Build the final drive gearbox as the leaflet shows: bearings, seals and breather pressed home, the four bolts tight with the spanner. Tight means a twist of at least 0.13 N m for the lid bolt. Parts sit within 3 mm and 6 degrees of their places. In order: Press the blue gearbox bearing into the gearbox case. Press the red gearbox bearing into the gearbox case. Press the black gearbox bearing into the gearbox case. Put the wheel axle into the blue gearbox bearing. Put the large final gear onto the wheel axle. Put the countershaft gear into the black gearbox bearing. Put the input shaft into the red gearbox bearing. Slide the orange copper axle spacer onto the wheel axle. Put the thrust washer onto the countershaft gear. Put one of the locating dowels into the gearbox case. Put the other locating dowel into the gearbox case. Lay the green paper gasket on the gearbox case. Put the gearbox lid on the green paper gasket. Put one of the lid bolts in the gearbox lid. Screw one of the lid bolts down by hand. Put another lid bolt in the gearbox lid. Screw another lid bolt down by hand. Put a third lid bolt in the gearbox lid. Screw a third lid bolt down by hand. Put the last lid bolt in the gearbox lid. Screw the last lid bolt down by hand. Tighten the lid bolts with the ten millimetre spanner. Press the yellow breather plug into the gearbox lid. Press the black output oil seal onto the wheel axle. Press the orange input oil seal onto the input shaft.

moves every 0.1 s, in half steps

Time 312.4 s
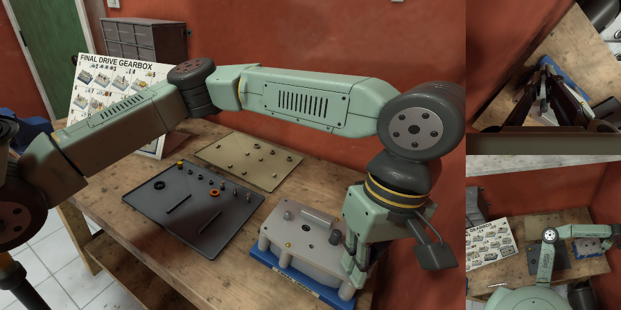C532 R555581301504600497401504488006e486533363

R497498500501570499500
R497498500504600499500
R497498500506612497500
R497498500504614496500
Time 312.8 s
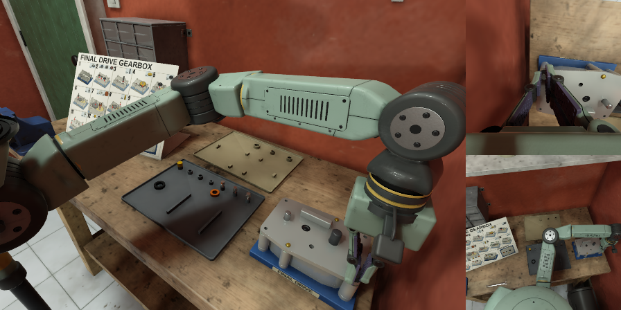C532 R555581301504600497419505558006e488536363

R497498500504612496500
R499498501504610496500
R499498501506612494500
R499498501506612494500
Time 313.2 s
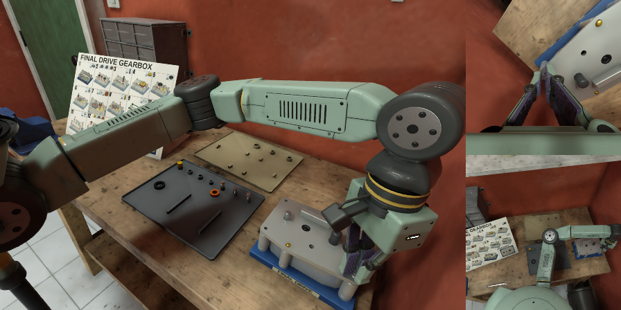C532 R555581301504600497489504599006e489540364

R500498503506612494500
R500498503504584496500
R500498503503542497500
hold
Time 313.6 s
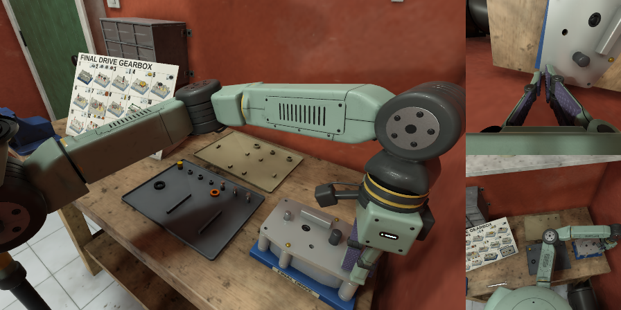C532 R554581301504600497538501593006e489542364

hold
R501498501500500500515
R501498501500500500511
hold
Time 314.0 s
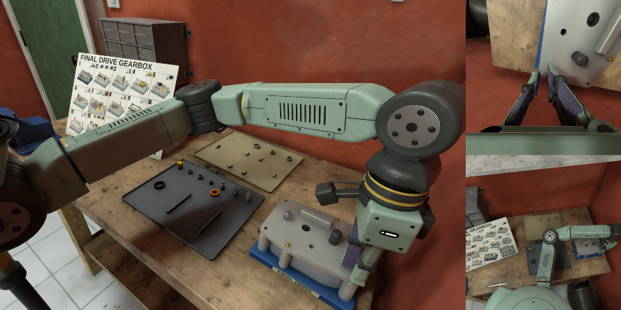C532 R555581301504600497538502593017e489542364

hold
R500500500500492500500
R500500500499454501500
R500500500497412503500
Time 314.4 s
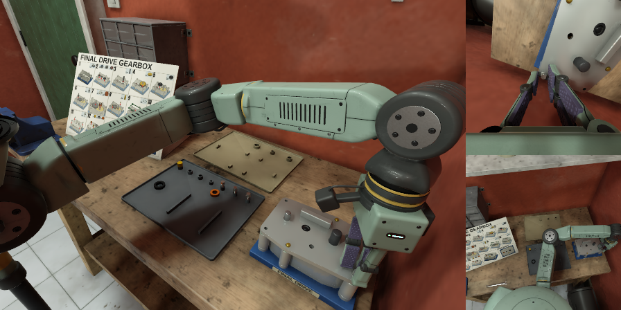C532 R555581301504600497514502599017e489542364

R500500500496394504500
R500500500496390504500
R500500500496390504500
R500500500496390504500
